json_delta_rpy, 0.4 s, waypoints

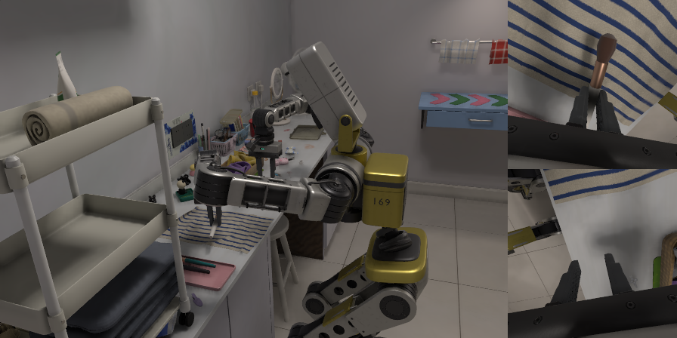R 353 -143 883, 0 0 -100, 100 -1 0, 36. L 433 125 823, 0 0 -100, -96 -28 0, 13. Base. Camera -159 1219 1492, 35 -86 -37, -93 -36 -6

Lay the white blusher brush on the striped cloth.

{"right": {"position": {"x": 0.1, "y": 0.0, "z": 0.1}, "rotation": {"roll": 0.0, "pitch": 0.0, "yaw": 0.1}}, "left": {"position": {"x": -4.3, "y": -55.3, "z": -16.8}, "rotation": {"roll": -0.1, "pitch": -0.4, "yaw": -15.5}, "grip": 0.00}, "base": {"forward": -0.1, "left": 0.0, "turn_left": 0.0}}
